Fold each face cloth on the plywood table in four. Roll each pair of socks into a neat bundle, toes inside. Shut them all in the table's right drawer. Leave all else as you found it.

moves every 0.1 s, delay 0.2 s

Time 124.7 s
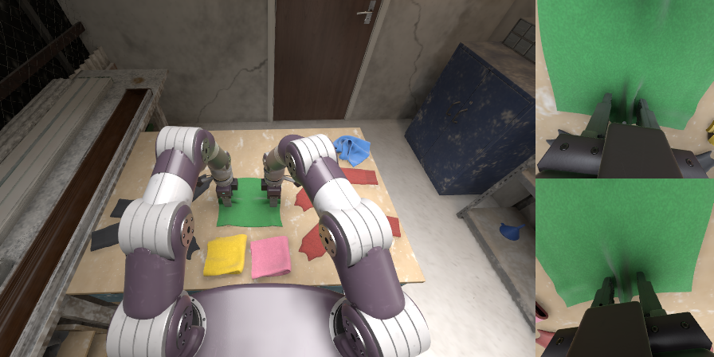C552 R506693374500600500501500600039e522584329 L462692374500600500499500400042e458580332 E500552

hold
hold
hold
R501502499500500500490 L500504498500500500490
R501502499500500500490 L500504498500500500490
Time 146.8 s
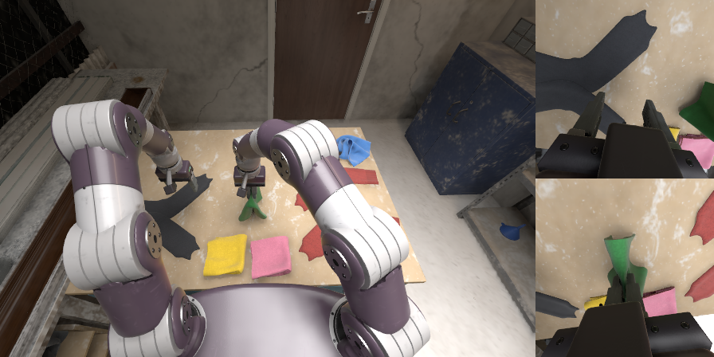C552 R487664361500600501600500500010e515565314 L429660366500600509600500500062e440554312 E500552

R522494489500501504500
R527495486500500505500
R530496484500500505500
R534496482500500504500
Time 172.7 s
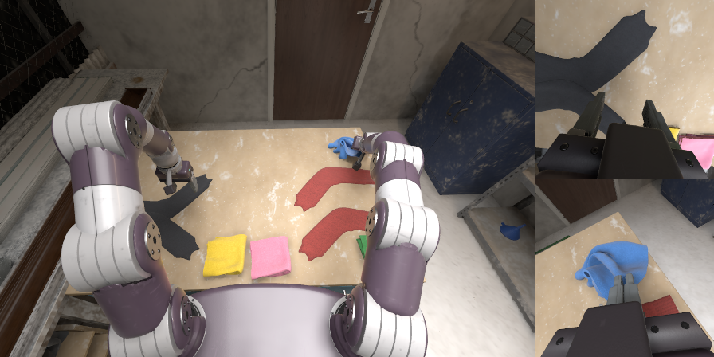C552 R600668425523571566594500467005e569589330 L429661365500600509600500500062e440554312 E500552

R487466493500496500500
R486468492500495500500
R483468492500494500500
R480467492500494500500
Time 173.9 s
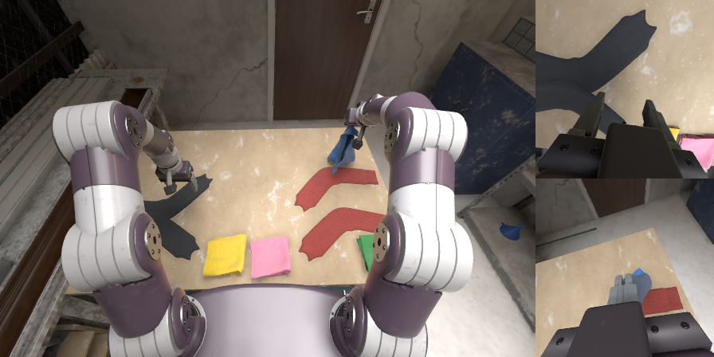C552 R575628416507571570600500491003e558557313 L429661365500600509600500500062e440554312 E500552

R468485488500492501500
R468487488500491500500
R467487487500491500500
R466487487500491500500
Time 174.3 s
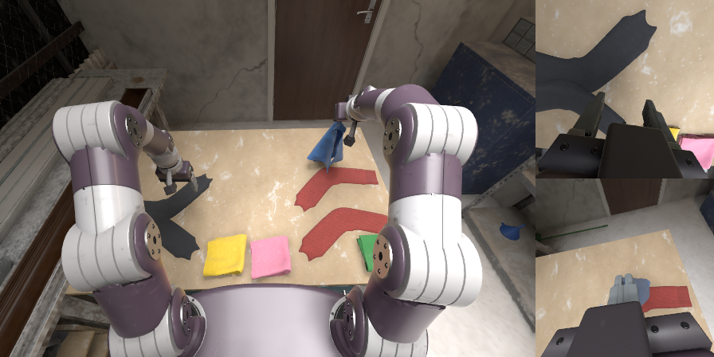C552 R562620411499570571600500501003e553551307 L429661365500600509600500500062e440554312 E500552

R465489487499491501500
R465489486499490501500
R465490486500490500500
R463490485500491500500
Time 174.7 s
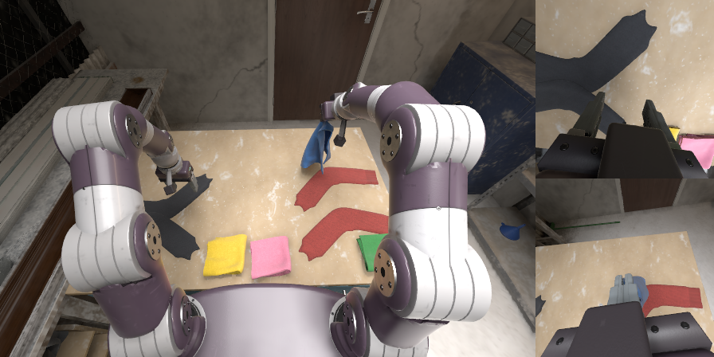C552 R547615406490571570599500514003e549547301 L429661366500600509600500500062e440554312 E500552

R462491485500491500500
R462492484500491501500
R462493484500490501500
R461493484500490500500
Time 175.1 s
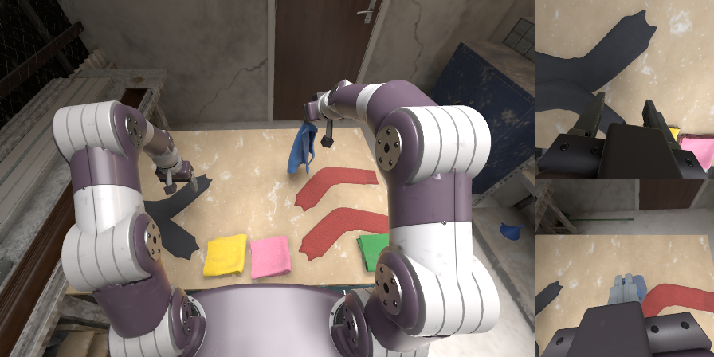C552 R531611400482571568596499527003e545544296 L429661366500600509600500500062e440554312 E500552

R460494483500491500500
R460495483500491501500
R461496483500491501500
R467497485500492500500
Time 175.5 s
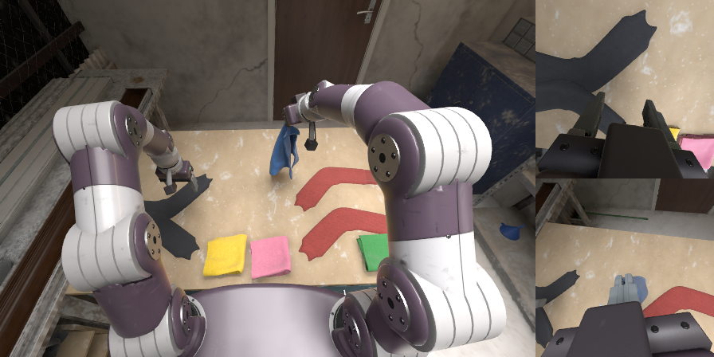C552 R514609394473571565592499539003e541543292 L429661366500600509600500500062e440554312 E500552

R476498489500494500500
R488498494
R497499497
R500499499
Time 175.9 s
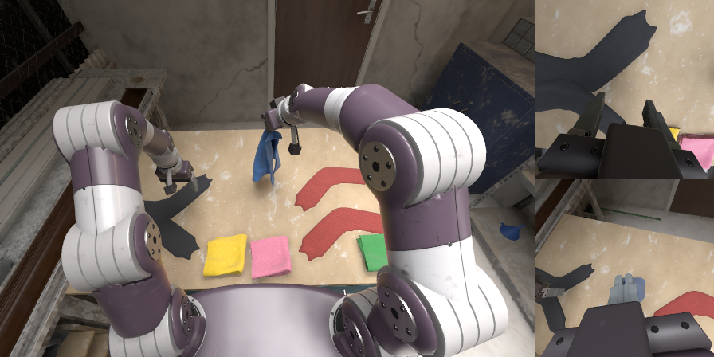C552 R500608388466571562587499549003e538542290 L429661366500600509600500500062e440554312 E500552

hold
hold
hold
hold
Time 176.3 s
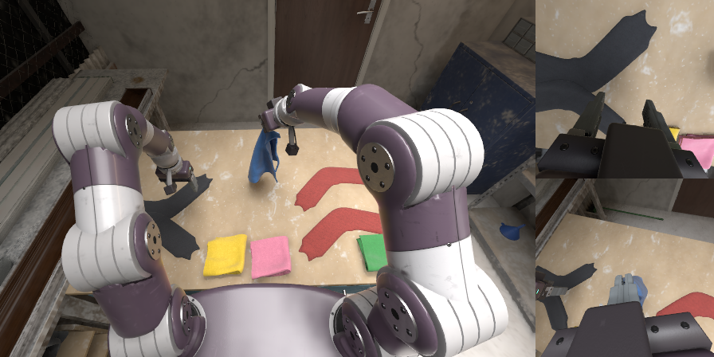C552 R499608388465571562587500549003e538542290 L429661366500600509600500500062e440554312 E500552

hold
hold
hold
hold
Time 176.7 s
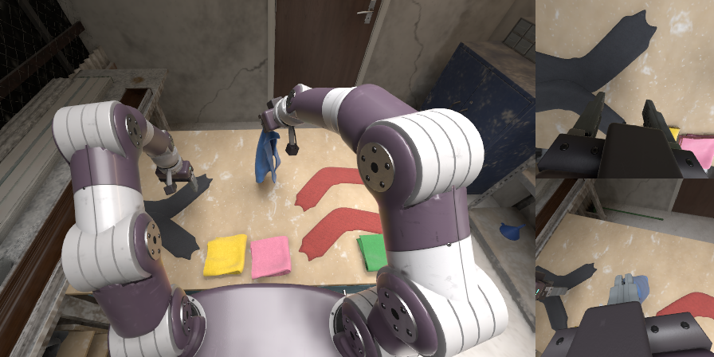C552 R499608388465571562587500549003e538542290 L429661366500600509600500500062e440554312 E500552

hold
hold
hold
hold
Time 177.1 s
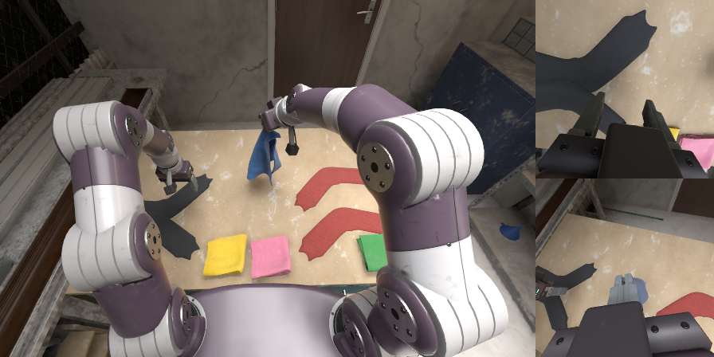C552 R499608388465571562587500549003e538542290 L429661366500600509600500500062e440554312 E500552

hold
hold
hold
hold
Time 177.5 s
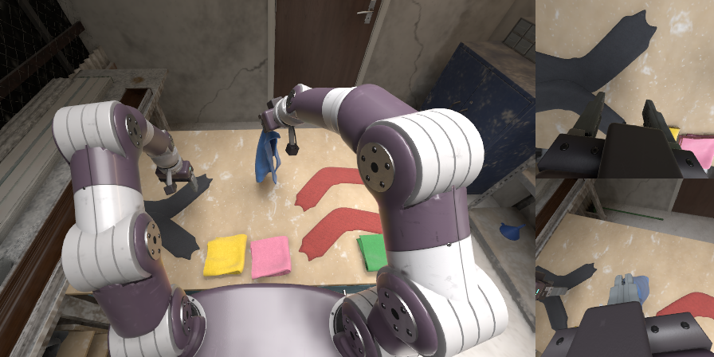C552 R499608388465571562587500549003e538542290 L429661366500600509600500500062e440554312 E500552

hold
hold
hold
hold
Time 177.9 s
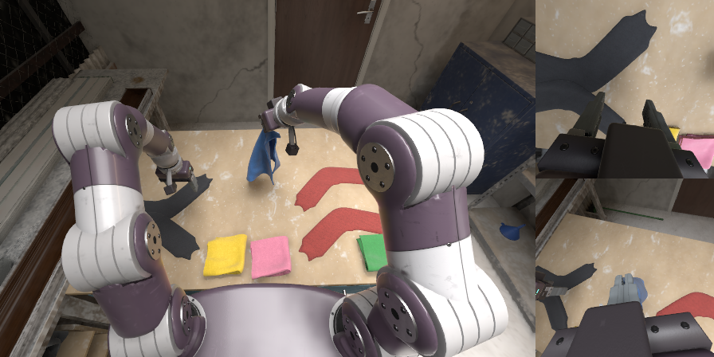C552 R499608388465571562587500549003e538542290 L429661366500600509600500500062e440554312 E500552

hold
hold
hold
hold
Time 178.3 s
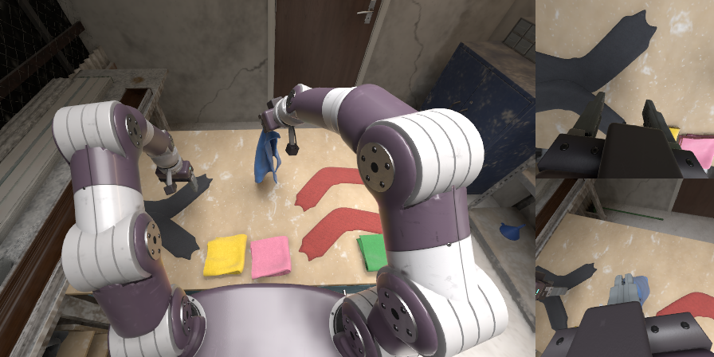C552 R499608388465571562587500549003e538542290 L429661366500600509600500500062e440554312 E500552

hold
hold
hold
hold
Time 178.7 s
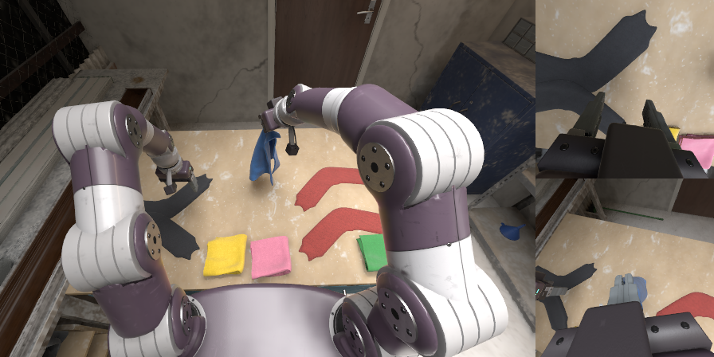C552 R499608388465571562587500549003e538542290 L429661366500600509600500500062e440554312 E500552

hold
hold
hold
hold
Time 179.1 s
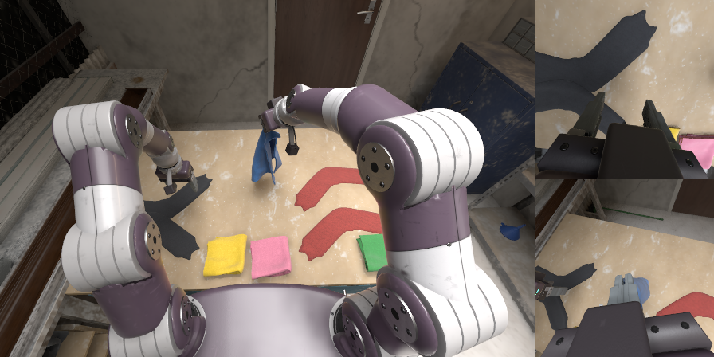C552 R499608388465571562587500549003e538542290 L429661366500600509600500500062e440554312 E500552

hold
hold
hold
hold
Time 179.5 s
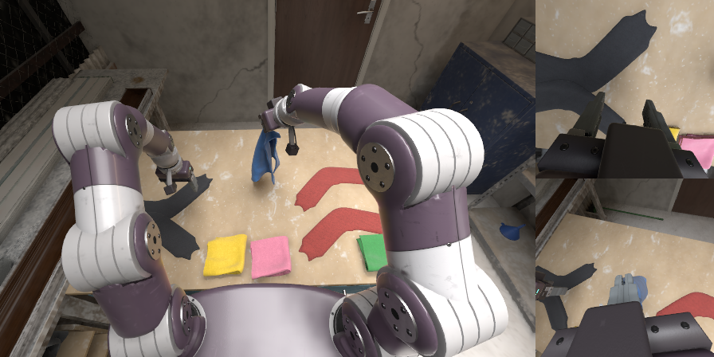C552 R499608388465571562587500549003e538542290 L429661366500600509600500500062e440554312 E500552

hold
hold
hold
hold
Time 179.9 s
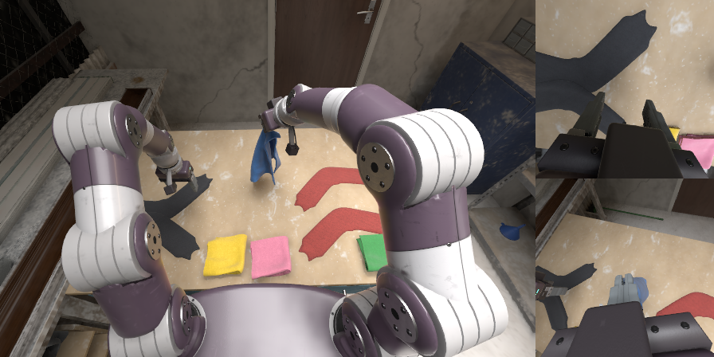C552 R499608388465571562587500549003e538542290 L429661366500600509600500500062e440554312 E500552

hold
hold
hold
hold
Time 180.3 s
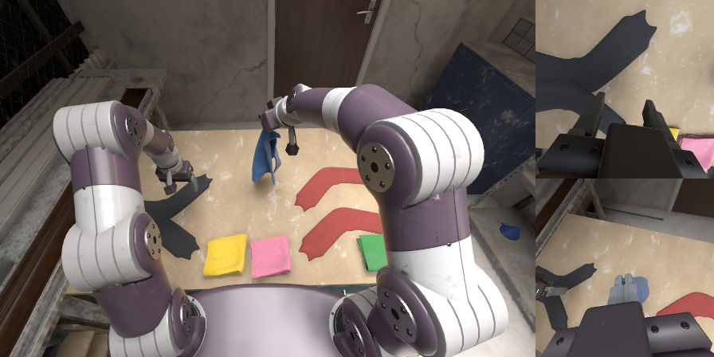C552 R499608388465571562587500549003e538542290 L429661366500600509600500500062e440554312 E500552

hold
hold
hold
hold
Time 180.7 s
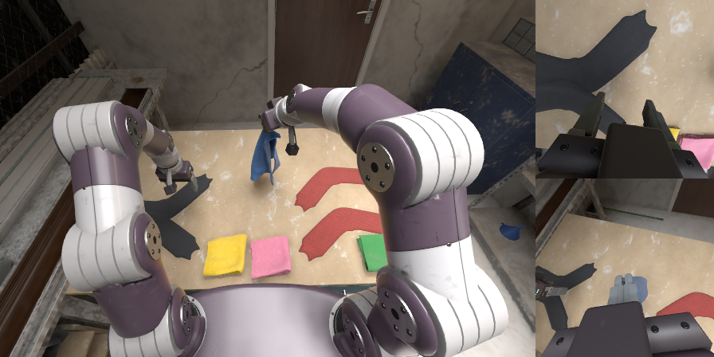C552 R499608388465571562587500549003e538542290 L429661366500600509600500500062e440554312 E500552

hold
hold
hold
hold
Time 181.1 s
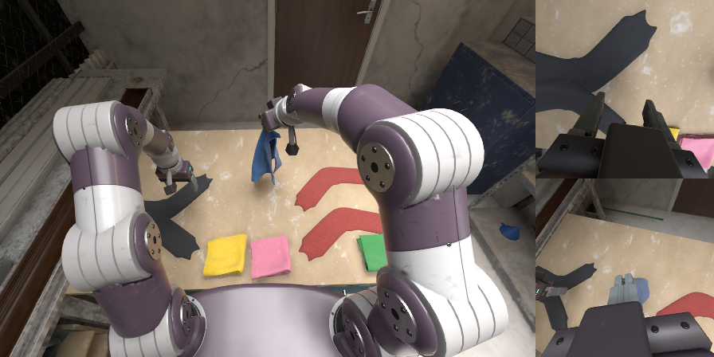C552 R499608388465571562587500549003e538542290 L429661366500600509600500500062e440554312 E500552

hold
hold
hold
hold
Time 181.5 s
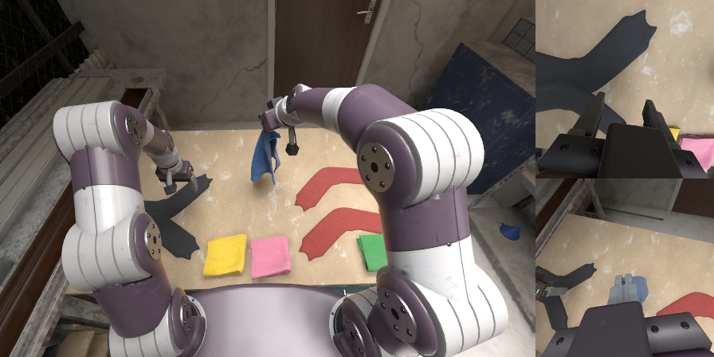C552 R499608388465571562587500549003e538542290 L429661366500600509600500500062e440554312 E500552

hold
hold
hold
hold
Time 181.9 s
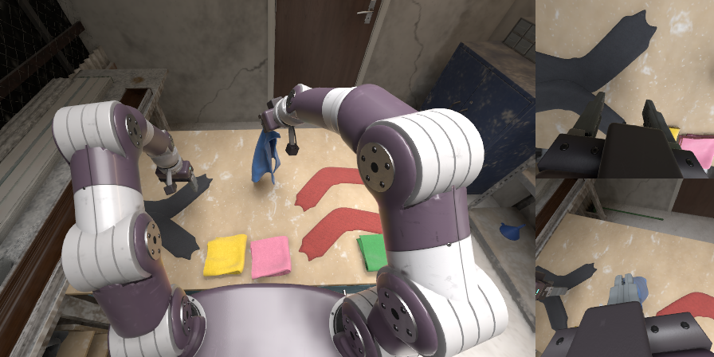C552 R499608388465571562587500549003e538542290 L429661366500600509600500500062e440554312 E500552

hold
hold
hold
hold
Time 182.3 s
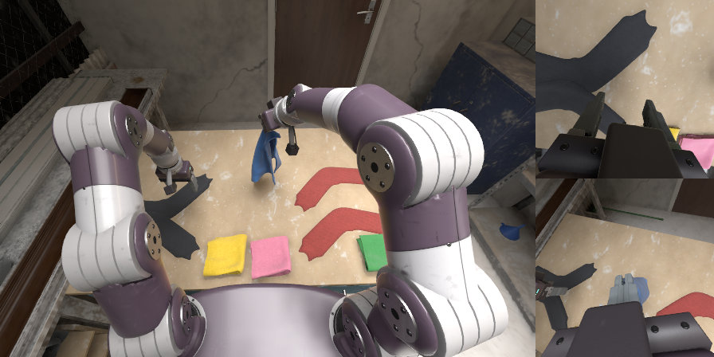C552 R499608388465571562587500549003e538542290 L429661366500600509600500500062e440554312 E500552

hold
hold
hold
hold
